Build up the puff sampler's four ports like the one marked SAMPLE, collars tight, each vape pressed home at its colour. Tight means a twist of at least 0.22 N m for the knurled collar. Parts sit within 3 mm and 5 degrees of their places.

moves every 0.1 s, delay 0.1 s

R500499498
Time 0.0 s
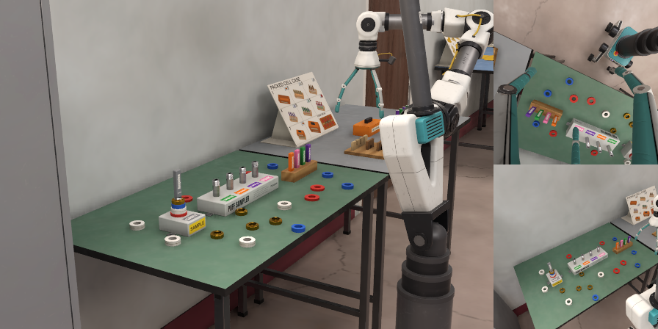C516 R601622821500600500440500420175t500404700i583548700m417548700e689553811

R497504499t500506500i495497500m505497500
R492512500t500512500i490494500m510494500
R487520501500499500500t500512500i490494500m510494500
R484524501t500511500i491495500m509495500
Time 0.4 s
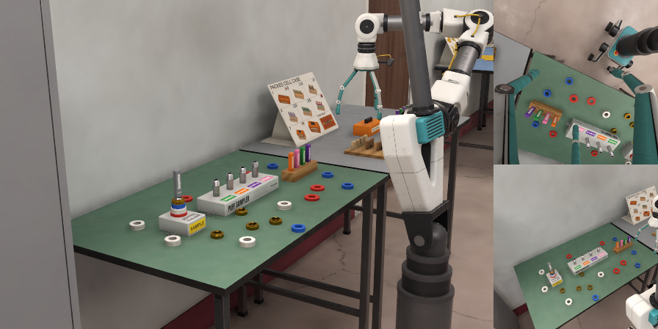C516 R599624821500600500440500420160t500414700i575543700m425543700e688553812

R483526501500498500500t500511500i490495500m510495500
R483526501t500511500i491495500m509495500
R483526502t500511500i491495500m509495500
R483526502501499501500t500511500i491494500m509494500
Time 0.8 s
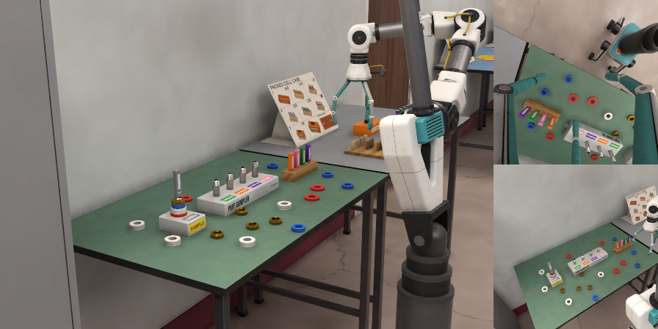C516 R593634822501600499441500419132t500428700i563537700m437537700e682552815

R483526502t500511500i491494500m509494500
R483526501501498501500t500511500i490494500m510494500
R483527501t500511500i490495500m510495500
R483527501t500511500i490495500m510495500
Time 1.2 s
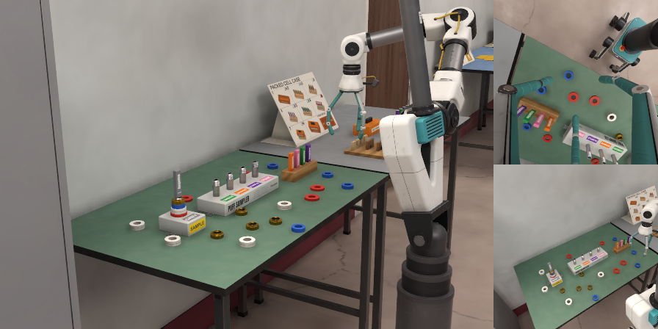C516 R588643824500600500442500418104t500443700i551529700m449529700e676551818

R483527502500499500500t500512500i490494500m510494500
R483526502t500510500i490494500m510494500
R483526502500498501500t500505500i496497500m504497500e478508514
R483526502t500502500i496498500m504498500e479509514
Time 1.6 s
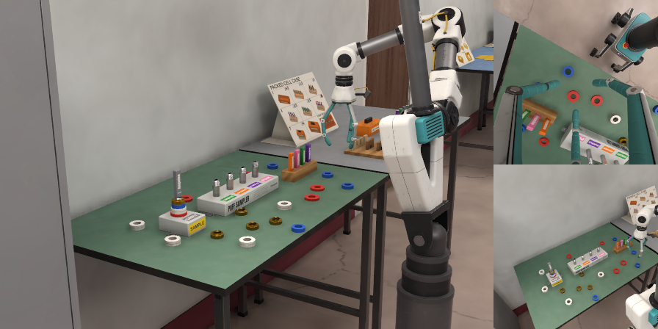C516 R582653825501600500443500418075t500457700i539522700m461522700e667551821

R483526502t500507499i492496499m508495499
R483526502500499501500t500501500i498499500m502499500
R483527501500498500500
R484527501
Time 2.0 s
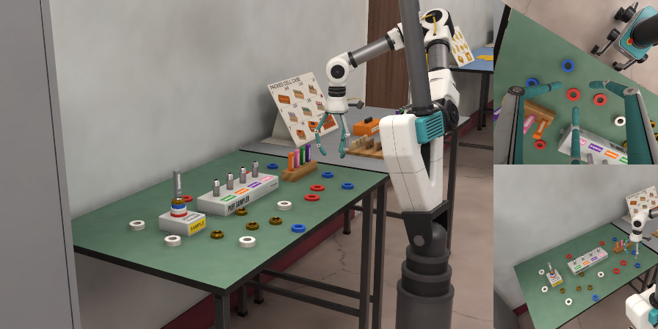C516 R576662826500600500445500417066t500461700i534520699m466519699e659553825

R483527501e476512513
R483526501501499501500e480520517
R484526502e480522517
R483526502500499501500
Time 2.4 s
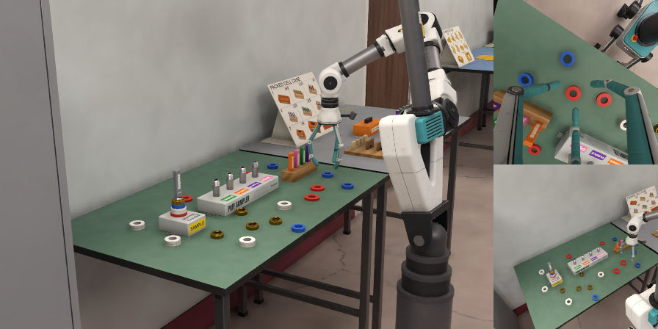C516 R570672827501600500446500416070t500459700i536521700m464521700e650556829

R484527502500498501500e478519513
R484527501e479522514
R485527501e482523514
R486526501500499500500e482523513
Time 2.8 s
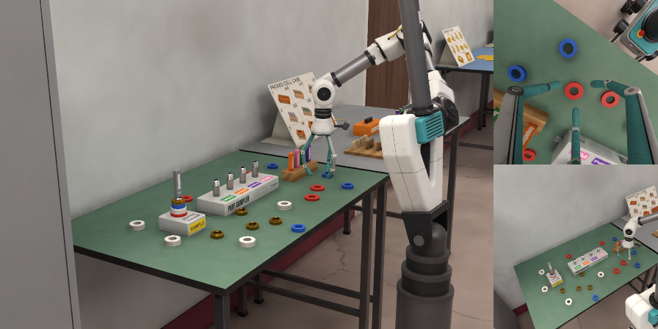C516 R564681828500600500448500415070t500459700i536521700m464521700e642562833

R490520501e487521511
R494511500
hold
R500500499501500501500
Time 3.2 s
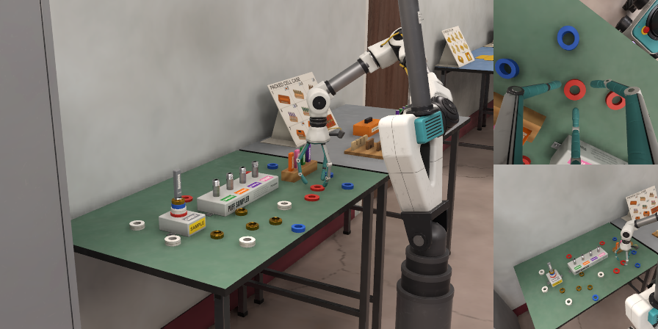C516 R561688829501600500448500414070t500459700i536521700m464521700e637568837

R500499498
hold
hold
hold
hold
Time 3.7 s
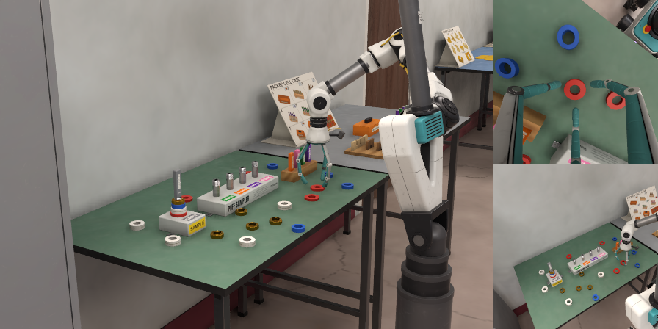C516 R561688828500600500448500414070t500459700i536521700m464521700e637568837

R500498498
R501497498
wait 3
R500500499t500501500i499499500m501500500
R499507499t500505500i495497500m505497500
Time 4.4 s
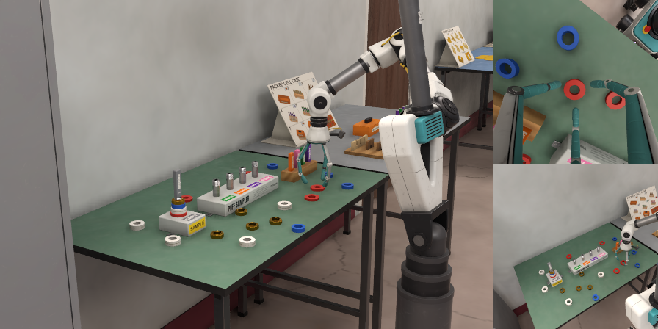C516 R561687828500600500448500414070t500459700i536521700m464521700e637568837

R499515500
R500516500t500505500i495497500m505497500
R500512500t500506500i495497500m505497500
Rt500506500i495497500m505497500
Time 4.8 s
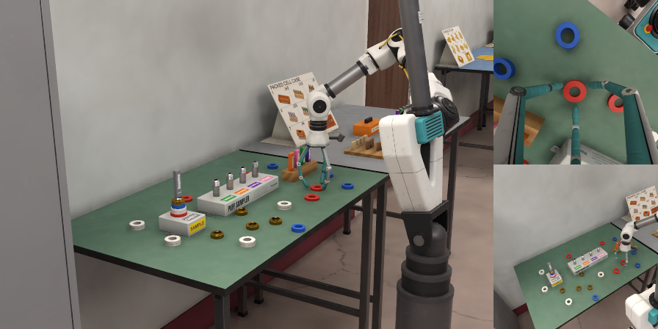C516 R561691828500600500448500414059t500464700i531518700m469518700e635569837

R500502499500500500500t500506500i495497500m505497500
Rt500506500i495497500m505497500
Rt500501500i499500500m501499500
R501500499t500504498i494497498m506496498
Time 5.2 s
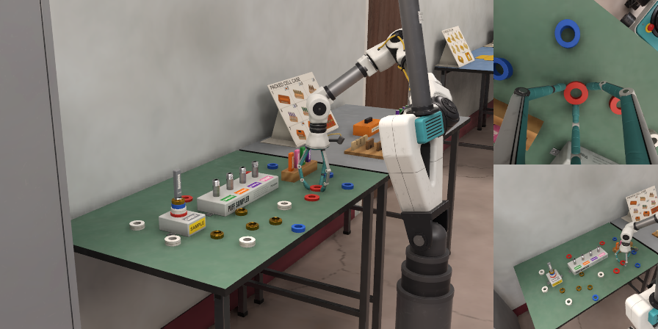C516 R561693829500600500448500414048t500471700i527515700m474515700e634570837

Rt500509497i488493496m512493496
Rt500512497i484491496m515491496
hold
Ri486492496
hold
R500493499
R500483498
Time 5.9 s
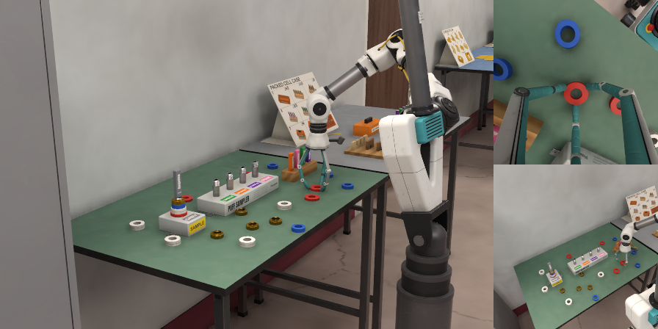C516 R561693829500600500448500414045t500472699i525515699m475515699e635570837

R501467498
R502453498e521488495
R503444499e524486493
R504440499e524486492
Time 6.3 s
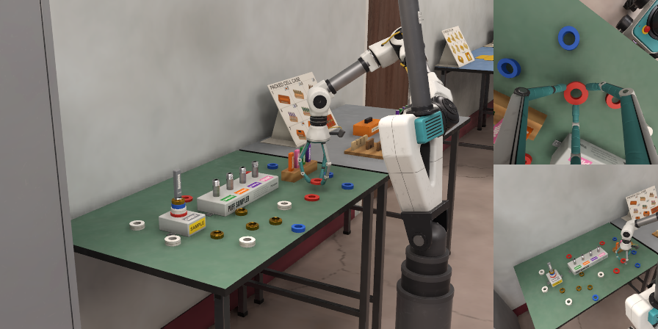C516 R561684829500600500448500414045t500472699i525515699m475515699e639567836

R504444498
R503451498
R502465498
R501480499
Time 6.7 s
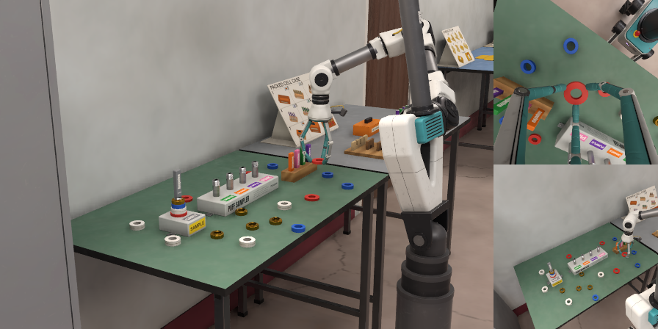C516 R562666829500600500448500414045t500472699i525515699m475515699e646561833

hold
hold
Ri486491496m515492496
hold
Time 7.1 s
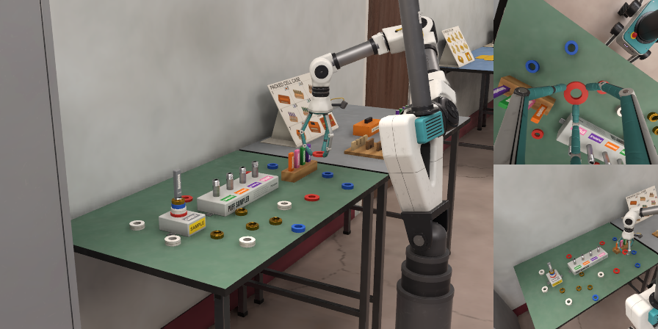C516 R563661829500600500448500414045t500472699i525515699m475515699e648560832

B500500501
B502501508
B506502520
B511504534
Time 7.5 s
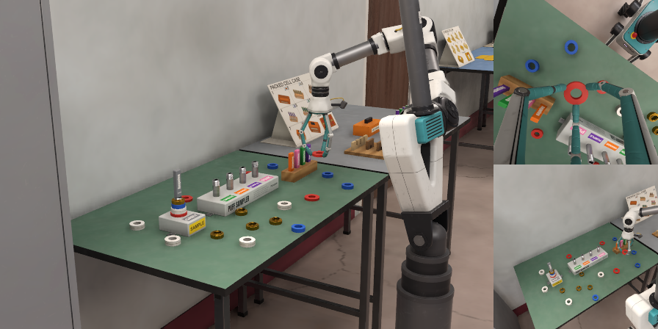C516 R562661828500600500449500414045t500472699i526515699m475515699e646559832

B514505548
B517507559
B519508567
B521509571
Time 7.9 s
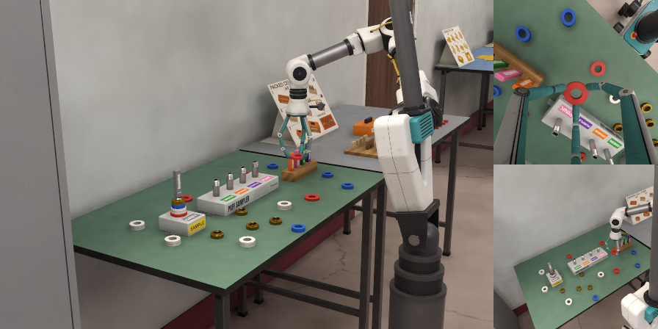C516 R539661820500600500461500408045t500472699i526515699m475515699e622559835

B521508573
B521508571
B519508566
B517507559
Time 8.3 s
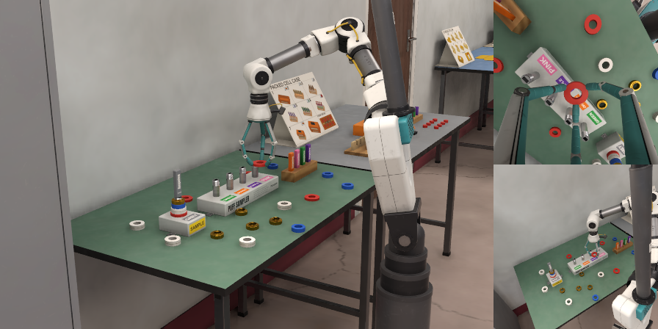C516 R506661800500600500482500402045t500472699i526515699m475515699e584559832

B514505548
B510503535
B506502520
hold
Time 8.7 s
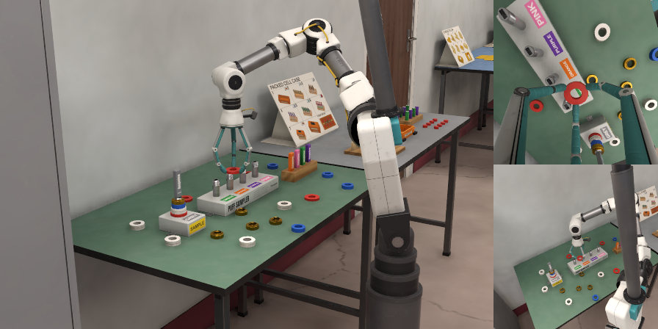C516 R486661782500600500496500400045t500472699i526515699m475515699e559559826

hold
hold
hold
hold
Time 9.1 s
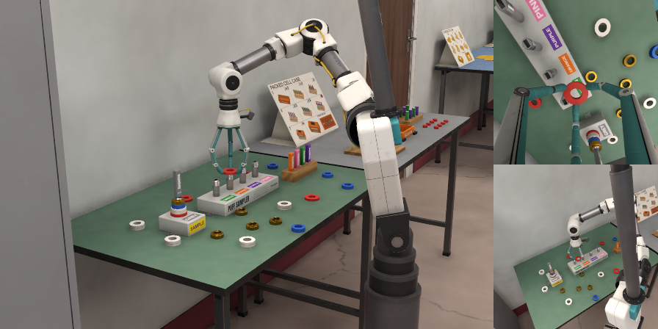C516 R485661781500600500498500400045t500472699i526515699m475515699e557560826

hold
R489502500
R478505501
R468507503
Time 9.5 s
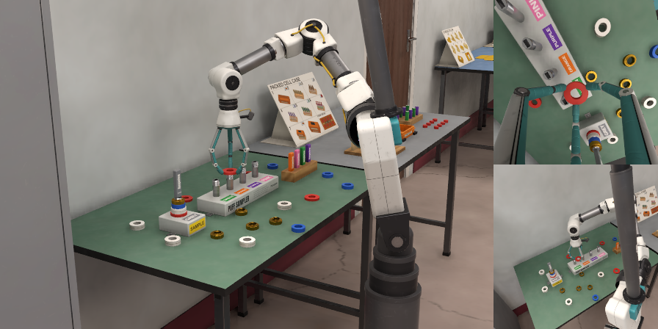C516 R484661781500600500498500400045t500472699i526515699m475515699e556560825

R468507503
R478505502
R489502500
hold
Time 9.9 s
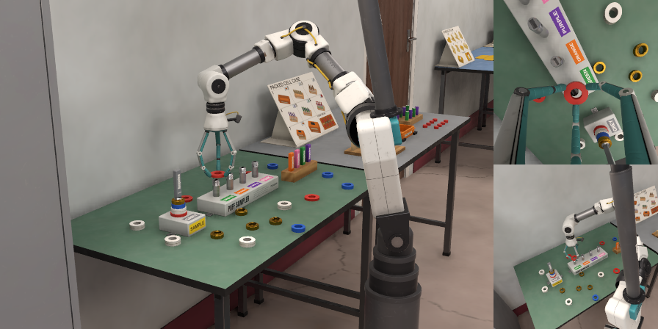C516 R474664782501600500498500400045t500472699i526515699m475515699e548561822

hold
hold
R501503500
R501506501
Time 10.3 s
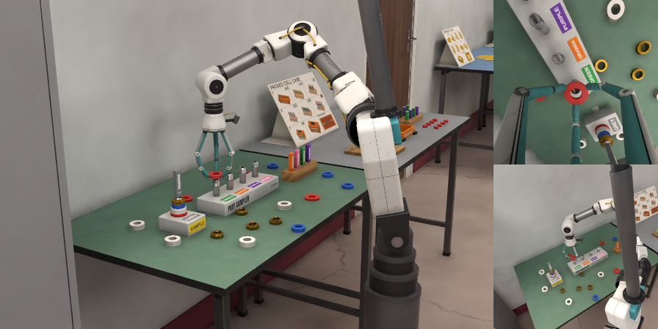C516 R473664782500600500498500400045t500472699i526515699m475515699e547561821

R501510501i485493496m515491496
R501512500
R501516499
R501520499e492513504
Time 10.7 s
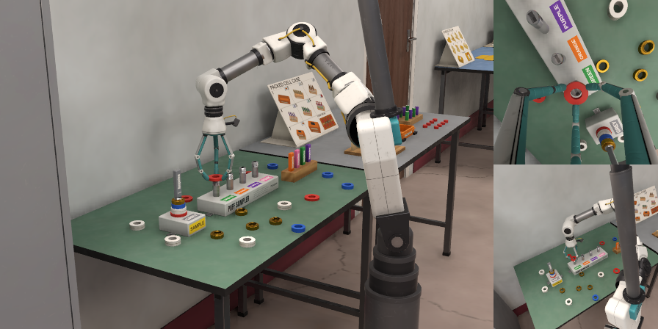C516 R473667783500600500498500400045t500472699i525515699m475515699e547562822

R501526499e491520508
R501529499e491525511
R501526499e491523509
R501520499t500510498i486491496
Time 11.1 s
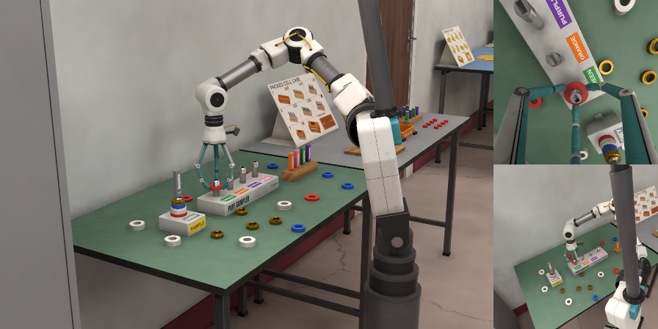C516 R473676783500600500498500400045t500472699i525515699m475515699e544567823

R501512499
hold
hold
hold
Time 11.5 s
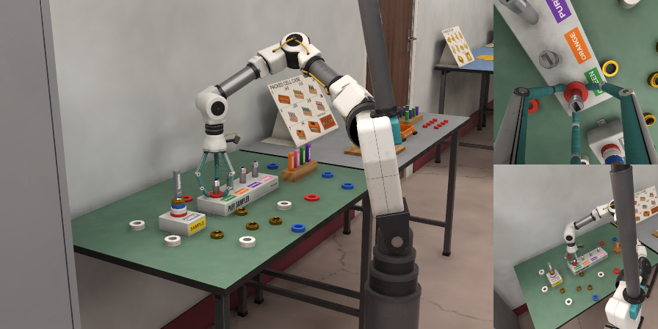C516 R473681783500600500498500400045t500471699i526515699m475514699e542570825

R501499499t500505499i493496498m508496498
Rt500500499i500500501m501500500
Rt500499500i501500500m499501500
Rt500499500i501501500m498501500
R501499499t500498500i502501500
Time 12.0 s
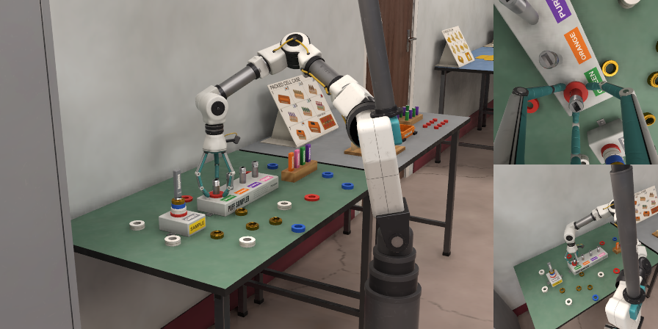C516 R473681783500600500498500400048t500469699i527515699m473515699e542570825

R501498499t500498500i503502500m498501500
R501497499t500492500i508505500m492505500
R501493499t500491500i510506500m490506500
R501483499i506504500m493504500
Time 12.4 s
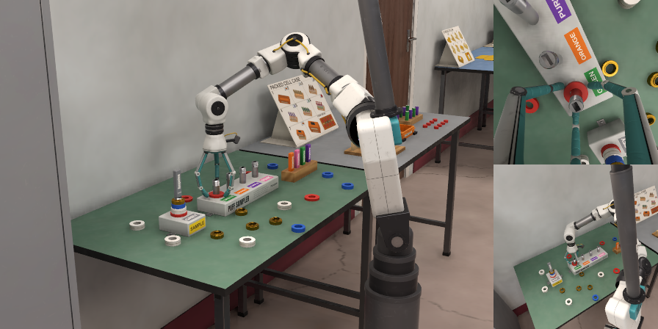C516 R473681783500600500498500400061t500464699i532519699m468518699e542570825

R500471499i502501500m498501500
R497457501
R492449505
R482452514
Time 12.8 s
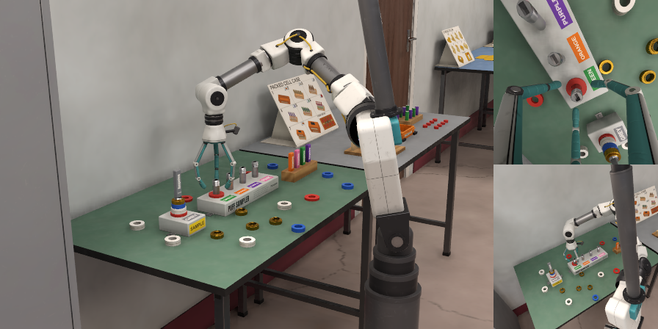C516 R472671783500600500497500400070t500459699i536521699m464521699e545567824

R472465522e495501497
R464491528e482513496
R460514530e474522496
R461531530
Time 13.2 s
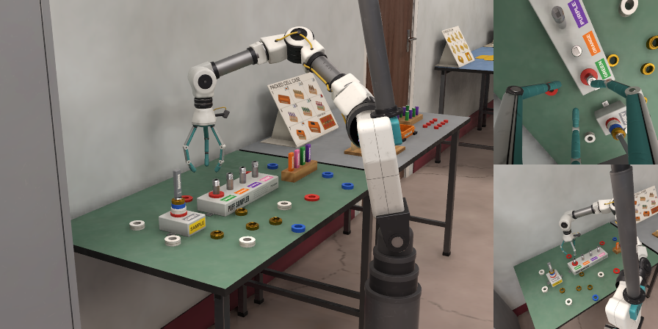C516 R462662791500600500498500400070t500459699i536521699m464521699e544566823

R463538528
R466543526
R470546524
R478543518
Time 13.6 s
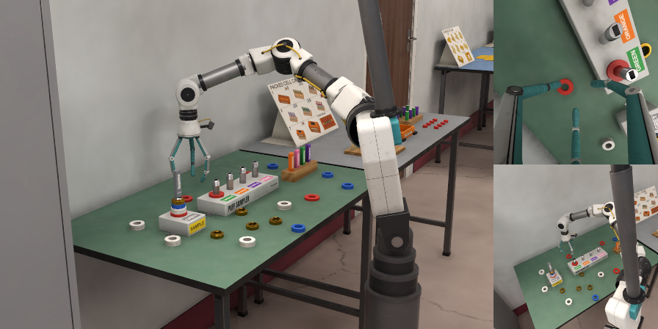C516 R450675801501600500498500400070t500459699i536521699m464521699e534574821

R487537511
R494523505
R498511501
hold
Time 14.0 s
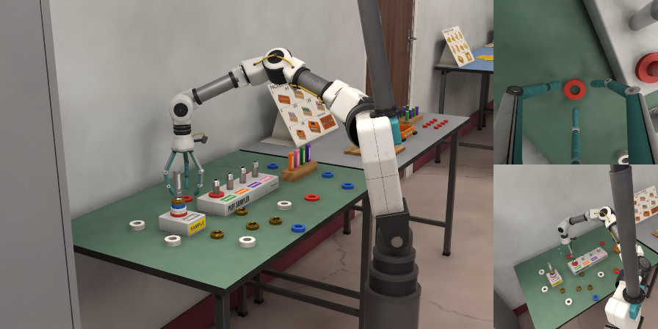C516 R445687805501600500498500400070t500459699i536521699m464521699e528582819

hold
hold
R501506499t500504500i496498500m504498500
R500513499e495514501
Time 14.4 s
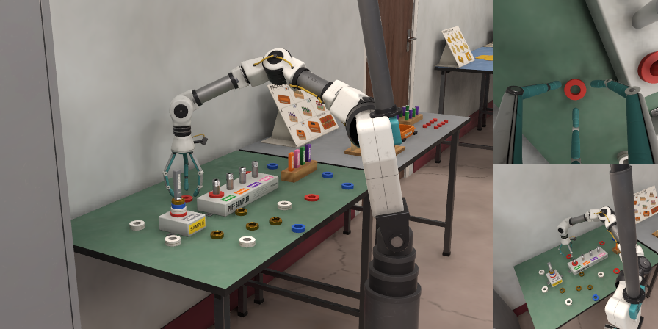C516 R444688805500600500498500400069t500459699i536521699m464521699e528583819

R500516499t500504500i496498500m504498500
R500512499t500504500i496498500m504497500
Rt500504500i496498500m504497500
Rt500504500i496498500m504498500
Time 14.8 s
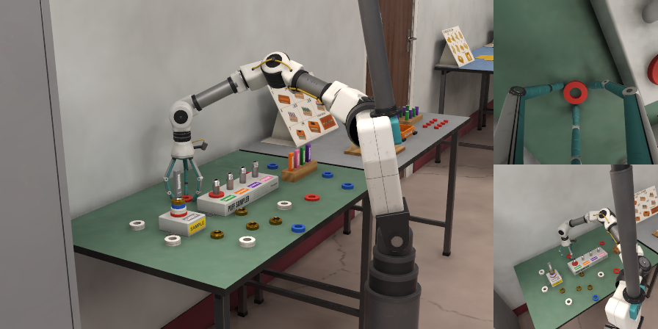C516 R444693805500600500498500400057t500465699i531518699m470517699e527586819

Rt500504500i496498500m504498500
Rt500504500i496498500m504498500
Rt500504500i496497500m504498500
Rt500504500i496497500m504498500
Rt500501499i497498499m503498499
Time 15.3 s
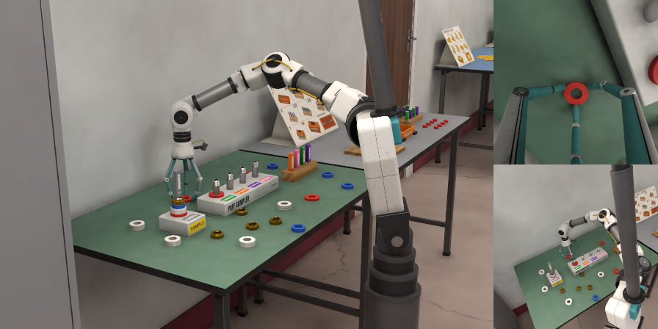C516 R444693805500600500498500400048t500470699i527516700m474515700e527586819

Rt500505499i492495498m508495498
Rt500510497i486492496m514492496
hold
R502492499t500510498
R503480499
R507465498m513492496
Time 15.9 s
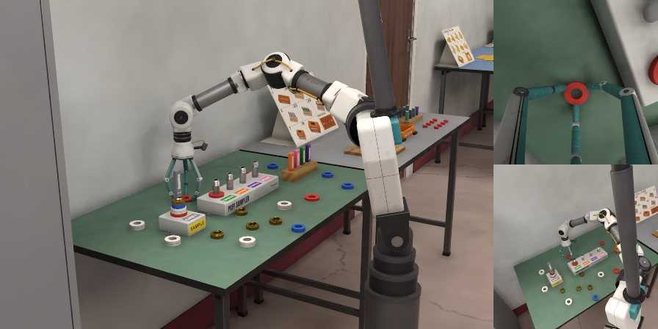C516 R444693805500600500498500400045t500472698i526515699m475515699e527586819

R515451497
R526446495
R536448494e534476516
R546455492
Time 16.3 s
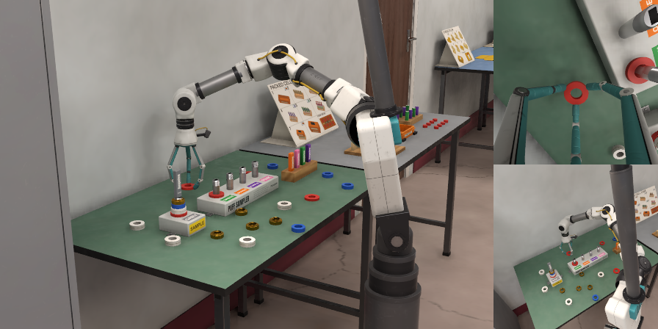C516 R448679805499600500498500400045t500472699i526515699m475515699e533577821

R553464491
R559471491
R562477490
R558486490
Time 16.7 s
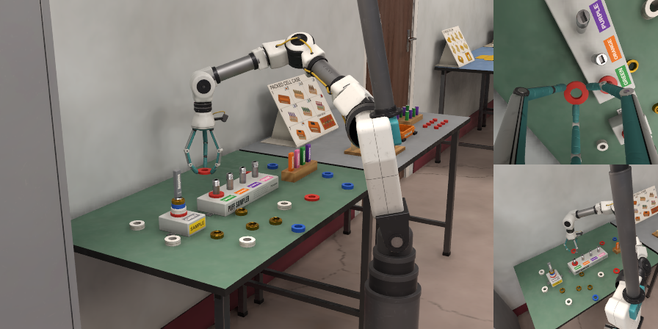C516 R465666802499600500498500400045t500472699i526515699m475515699e549570828

R548496492e534505518
R533503494
R518504496
hold
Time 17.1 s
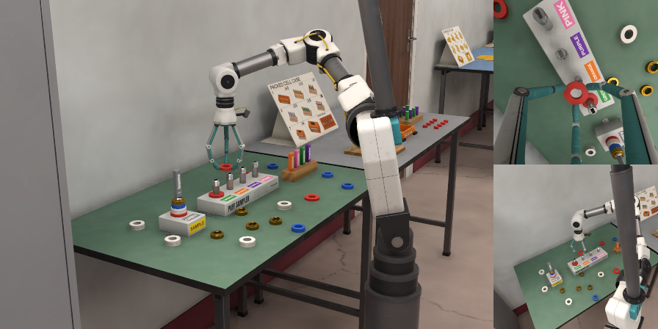C516 R482664800499600500498500400045t500472699i526515699m475515699e562569834

hold
hold
hold
R501502500
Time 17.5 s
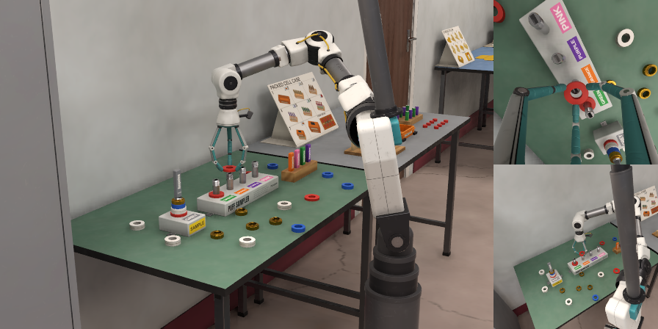C516 R483664799500600500498500400045t500472699i526515699m475515699e563570835

R501506501
R501510501
R501513500
R501516499
